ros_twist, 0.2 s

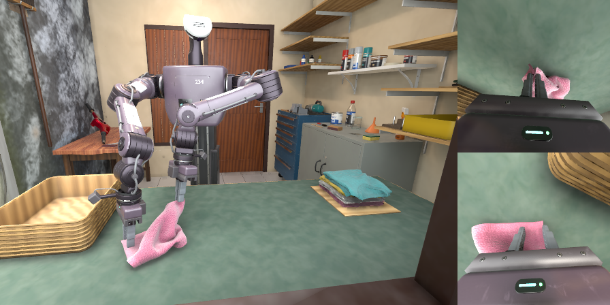R 623 -91 16, 7 -8 -99, -76 -65 0, 36. L 484 27 89, 13 -11 -99, 67 74 0, 5. Base. Camera 1198 261 453, -96 -9 -27, -9 100 0

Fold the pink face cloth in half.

right_twist: {linear: {x: 0.005, y: 0.005, z: -0.001}, angular: {x: -0.02, y: -0.02, z: 0.00}}
right_gripper: {position: 0.026}
left_twist: {linear: {x: 0.000, y: 0.000, z: 0.000}, angular: {x: 0.00, y: 0.00, z: 0.00}}
left_gripper: {position: 0.007}
cmd_vel: {linear: {x: 0.000, y: 0.000}, angular: {z: 0.00}}
